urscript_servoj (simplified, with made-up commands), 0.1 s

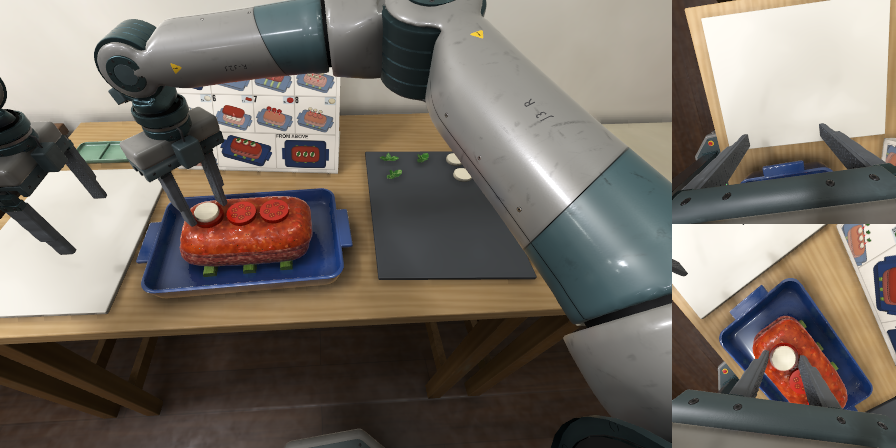R joints 101 -5 -98 79 -78 84 43, 562 166 125, 0 0 -100, 65 -76 0, 55. L joints 104 59 -107 100 -84 84 -55, 595 402 97, 0 0 -100, 100 -8 0, 128. Torso joints 687. Base. Head -9 49. Camera 133 -9 548, 64 -10 -76, -15 -99 0
right: servoj([1.7564, -0.0952, -1.7023, 1.3861, -1.3633, 1.4577, 0.7450])
right: rq_move(145)
left: servoj([1.8092, 1.0288, -1.8625, 1.7492, -1.4650, 1.4636, -0.9553])
left: rq_move(1)
set_torso([0.687])
set_base([0.000, 0.000, 0.0000])
set_head([-0.1509, 0.8632])

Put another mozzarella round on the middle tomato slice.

right: servoj([1.7743, -0.0851, -1.6894, 1.3906, -1.3490, 1.4730, 0.7405])
